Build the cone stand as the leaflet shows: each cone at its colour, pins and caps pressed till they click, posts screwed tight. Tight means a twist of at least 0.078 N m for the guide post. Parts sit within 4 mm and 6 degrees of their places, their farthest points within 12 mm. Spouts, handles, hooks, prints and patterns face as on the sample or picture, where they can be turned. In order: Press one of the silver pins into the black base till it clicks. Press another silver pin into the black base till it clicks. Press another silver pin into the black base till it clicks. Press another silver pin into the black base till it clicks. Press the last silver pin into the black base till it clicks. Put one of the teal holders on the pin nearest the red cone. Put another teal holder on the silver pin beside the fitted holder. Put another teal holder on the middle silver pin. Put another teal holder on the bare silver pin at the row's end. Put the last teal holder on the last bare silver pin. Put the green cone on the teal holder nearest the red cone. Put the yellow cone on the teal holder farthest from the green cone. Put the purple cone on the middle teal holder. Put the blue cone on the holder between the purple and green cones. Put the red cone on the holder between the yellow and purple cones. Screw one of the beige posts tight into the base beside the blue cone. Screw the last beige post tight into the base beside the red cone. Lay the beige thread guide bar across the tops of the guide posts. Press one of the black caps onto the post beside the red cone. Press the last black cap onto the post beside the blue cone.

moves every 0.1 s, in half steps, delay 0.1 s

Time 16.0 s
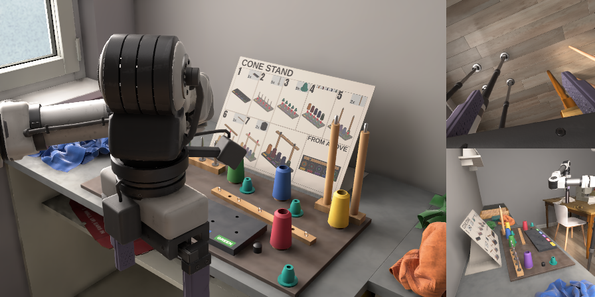C525 R488588352501600499568499427110e486569434

hold
B504498502
B513493507
B526486513
B539479519
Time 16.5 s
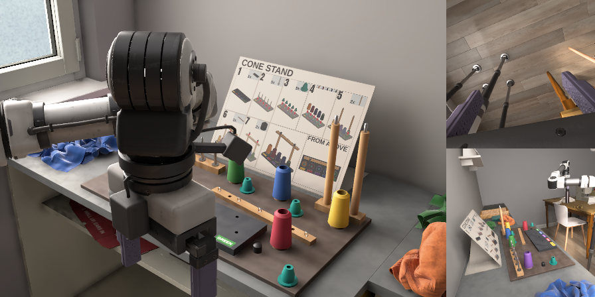C525 R493587355501600500569499428110e491569437

B549474524
B554471527
B555471527
B552473526
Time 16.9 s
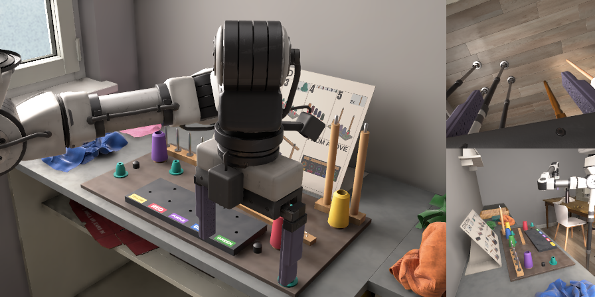C525 R514588370501600500574499432110e504569449

B546476523
B537480519
B525487512
B511494506
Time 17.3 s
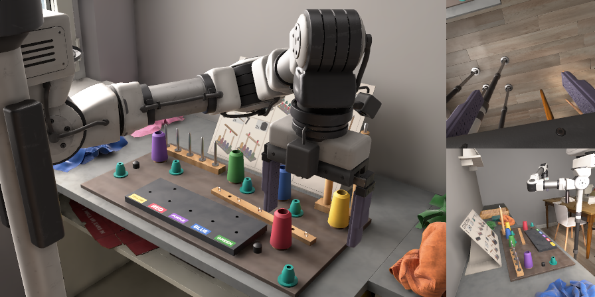C525 R534588385501600499578499437110e519569465

hold
hold
hold
hold
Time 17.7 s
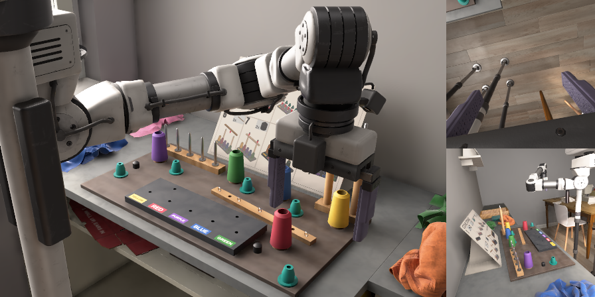C525 R535588386501600500578499438110e521569467

hold
hold
R494504519e486488528
R488512543e469476556
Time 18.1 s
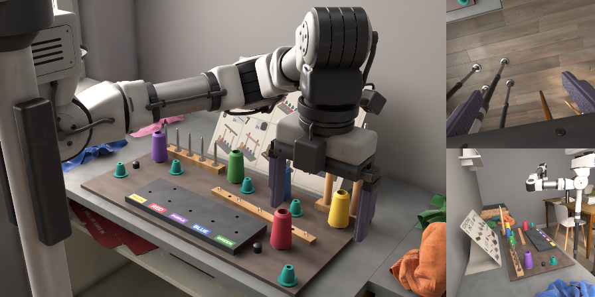C525 R535588387501600500578499438110e521569467

R479518575e443464591
R471522595e418452610
R468526608e396444616
R468528611e383442607
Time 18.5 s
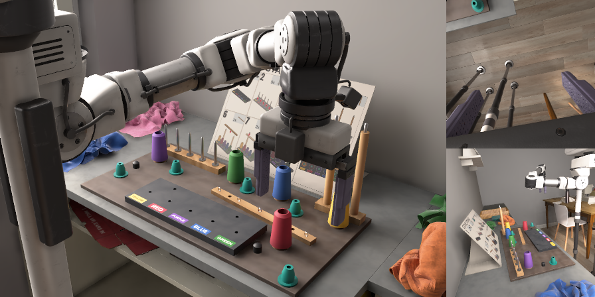C525 R530592403501600500578499438110e510562483

R468528611e375450595
R467528610e379480582
R467528610
R468528611499500501500
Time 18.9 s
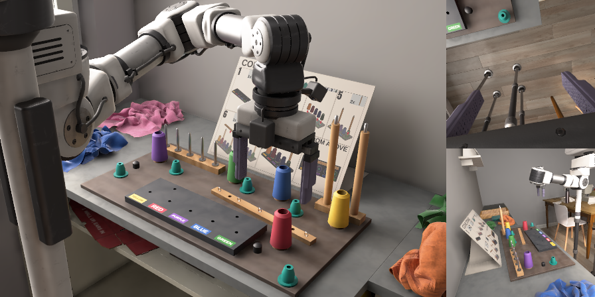C525 R523598426501600500578499437110e485553504

R469528609e381526552
R467528610e373508540
R467528610e378514528
R468528611e385534521
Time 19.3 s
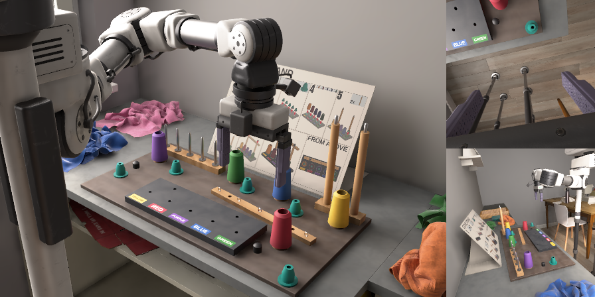C525 R517604449501600499578499437110e460558515

R469528609e389538513
R469528609
R468528608e396508496
R470528602e407490490
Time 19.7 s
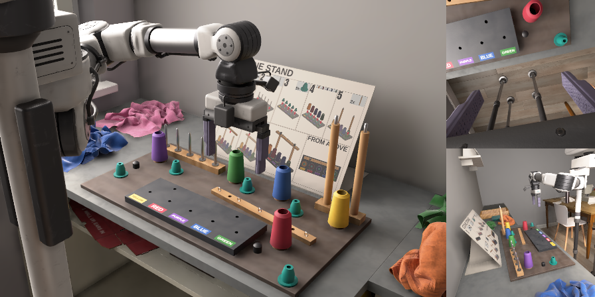C525 R510610471500600499578499437110e436566518

R475522582e433490488
R482514556e460502491
R492506530e483504495
Re496504499
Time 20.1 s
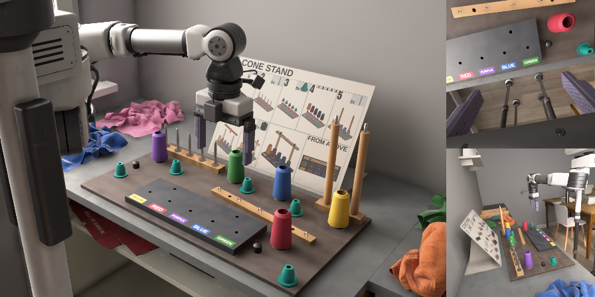C525 R506614487500600500578500438110e421565516

hold
hold
hold
R497506519500498500460
R494514543500496500460
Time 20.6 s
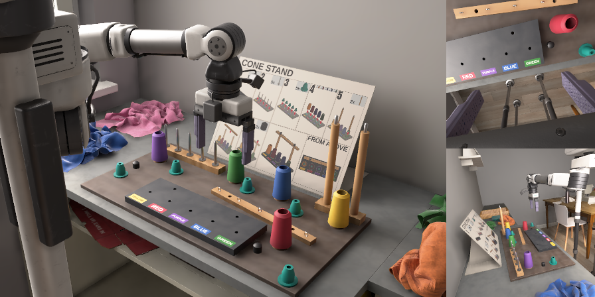C525 R506614487500600500578500438110e420566516

R489522573500494500460
R486528594500492500500
R483532606501492501500
R482532610503492500460
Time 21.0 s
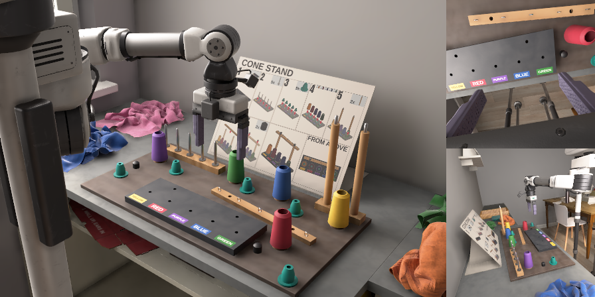C525 R504618501500600499580500441094e415569515

R482532610503490500460
R484532611501490499460
R484532611500492500467
R484532611501492501500
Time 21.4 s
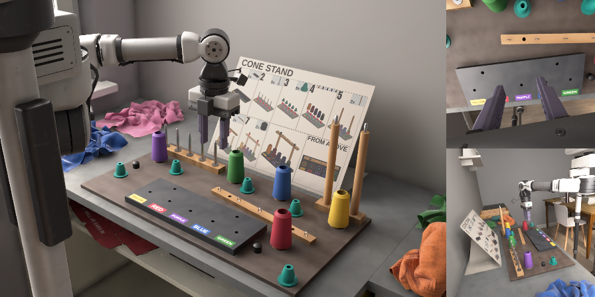C525 R500625523500600500584500446037e410572514

R484534609503490500500
R485532610503490500500
R484532611503490500500
R484532611500492500500
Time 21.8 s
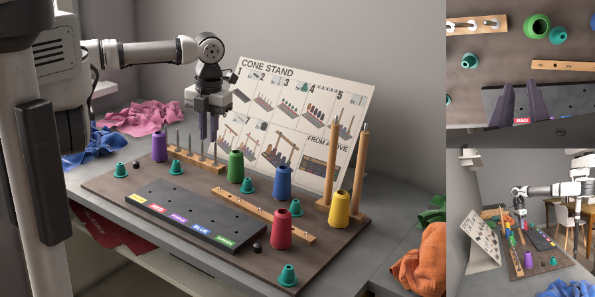C525 R496631546500600500588500452018e412575514

R484532609501492499500
R486530603503492500500
R489524581503492500500
R495516557
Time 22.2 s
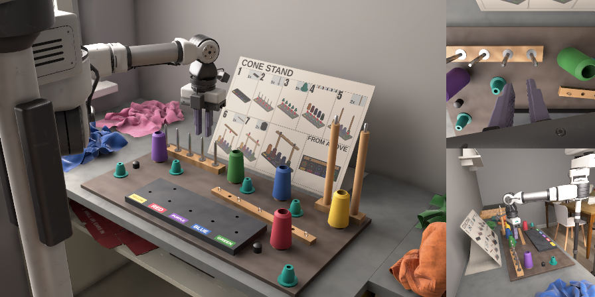C525 R493638569500600500590500457018e419577516

R499506528
hold
R503500500
hold
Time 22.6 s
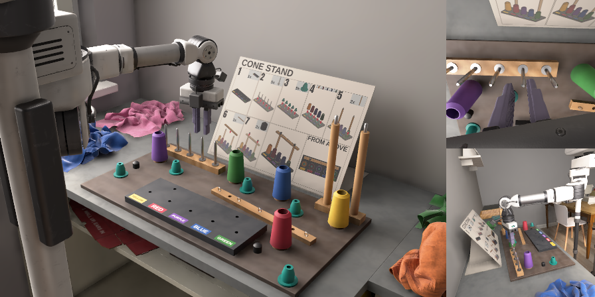C525 R492640576500600500591500459018e423578517

hold
R500500500
R500510500
R503532500500498500500
R504558498
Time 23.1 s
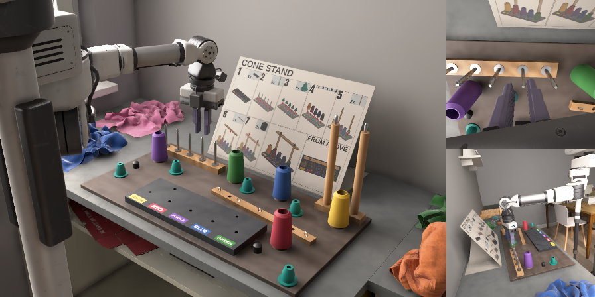C525 R492641576500600501591500459018e423578517

R504578498
R501576499
R500558500
R500534500
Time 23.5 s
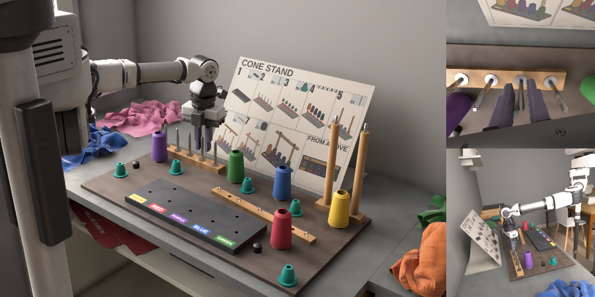C525 R493655576500600500592500460018e425585517

R500514500
hold
hold
R500500500500500500482
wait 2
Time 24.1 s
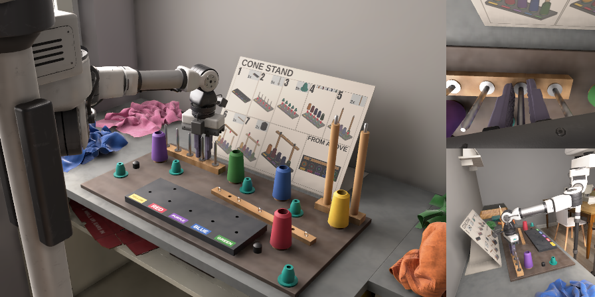C525 R493659576500600501592500460018e426587516

hold
hold
hold
R500490500e499504499
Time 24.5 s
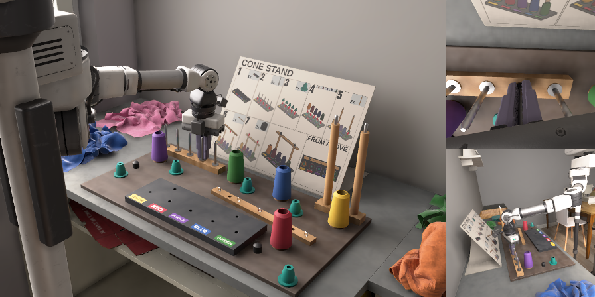C525 R493659576500600501592500460006e426587516

R500476500
R499468486
R498470463
R496480435
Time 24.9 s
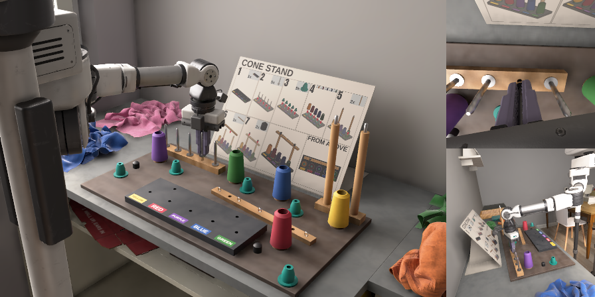C525 R493654574500600501592500460006e424586516

R492488410
R491492393
R491494387
R494496387
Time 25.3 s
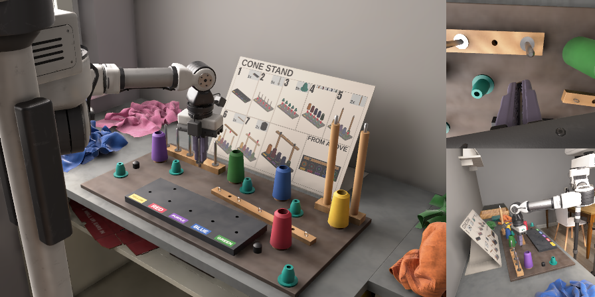C525 R491652556500600502592501460006e413585513

R494496387
R494496387e464506484
R492494389e466510484
R492494389e471510485
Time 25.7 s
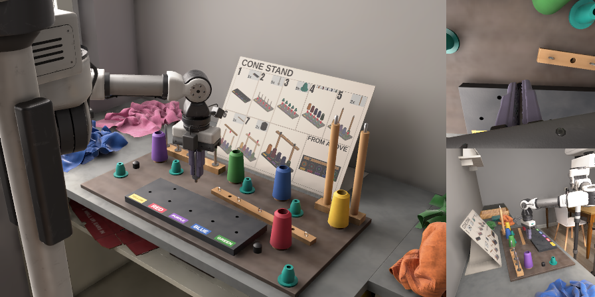C525 R490651532500600502592501460006e403585510

R492496391e477508487
R493496405
R496498429
R498498458
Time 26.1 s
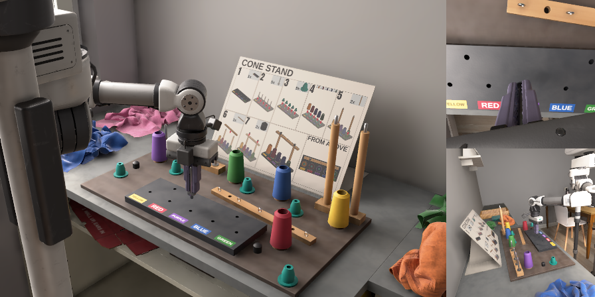C525 R488650512500600501592501460006e398587507

hold
hold
hold
R500516500
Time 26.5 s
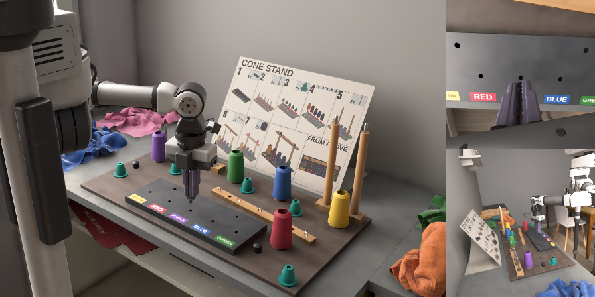C525 R488650508500600501592501460006e398587507

R499530501
R499532501
R501524501
R500520500
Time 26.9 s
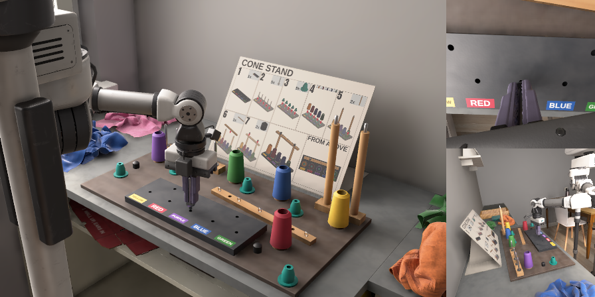C525 R488655508500600501592501460006e398589506

R500518500
R500514500
hold
hold
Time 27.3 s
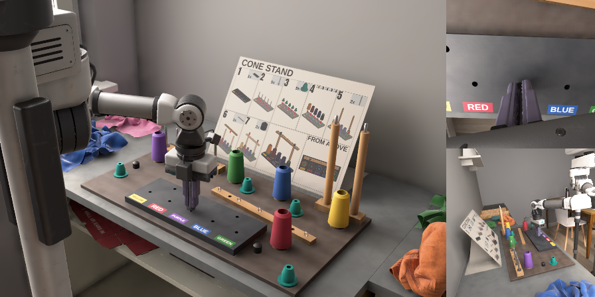C525 R488658508500600501592500460006e398590506

hold
R500516500
R500524500e498516496
R500532500e500522494
R500540500
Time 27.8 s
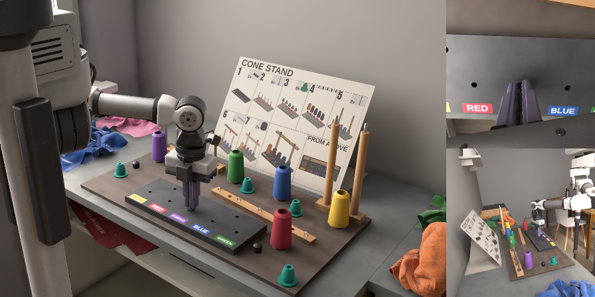C525 R488658508500600501591500460006e398591506

R500538500
hold
hold
R500516500
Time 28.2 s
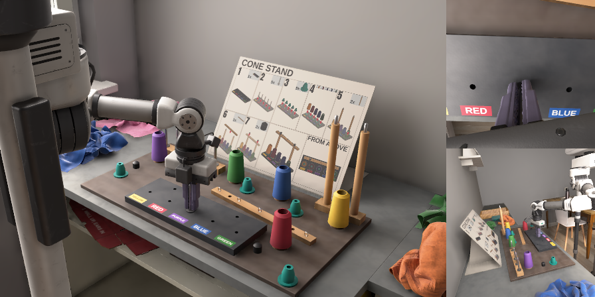C525 R488659508500600501591500460006e398592506

R500504500500500500512
R500502500
hold
hold
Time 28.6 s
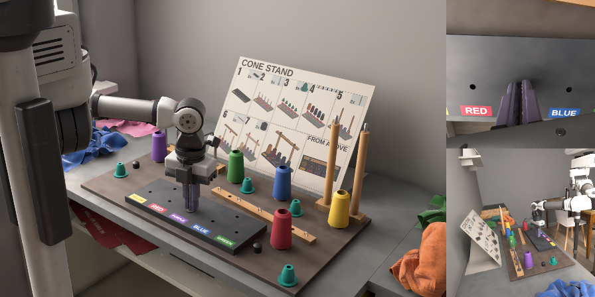C525 R488659508500600501591500459006e397592506

hold
hold
R500494500
R500480500
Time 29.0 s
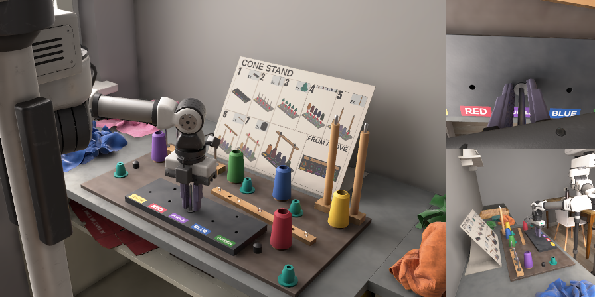C525 R488659508500600501591500459018e398592506

R500458500500498500500
R500430500499496501500e502470507
R500408503499494501500e499464507
R499398513500492500500
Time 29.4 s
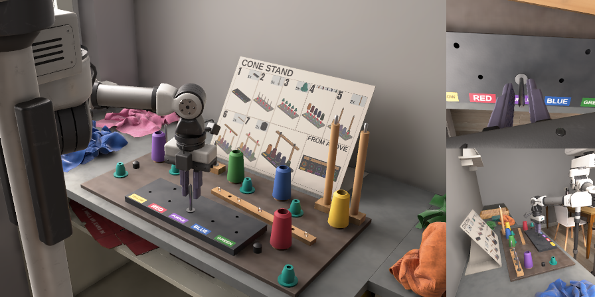C525 R488648508500600501592500461018e397588507

R494398527500492500500
R490412553500492500500
R487430577500492500500
R484460596500490500500
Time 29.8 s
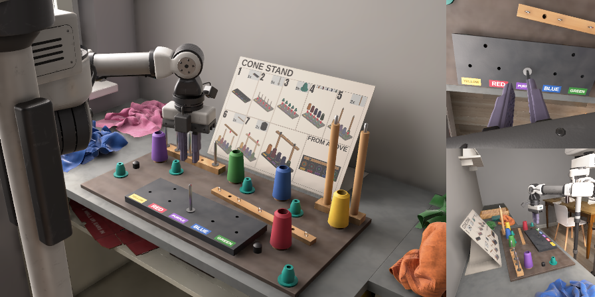C525 R486629516500600501594500467018e397578508

R482486604500490500500
R481506609500492500500
R482518610500492500500
R484526609501492501500e520512510
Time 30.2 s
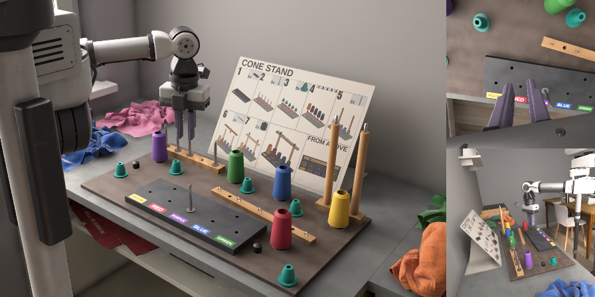C525 R483626537500600500596500473018e397574508

R482528607503494500500e526514513
R482530607503494500500e531516514
R481528609501494501500
R482528607501492501500
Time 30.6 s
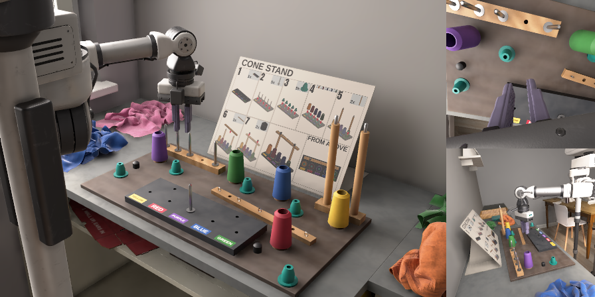C525 R479631560500600500597500477018e402577510

R482528607503492500500
R482528604503494500500
R483528597501494501500
R487522577
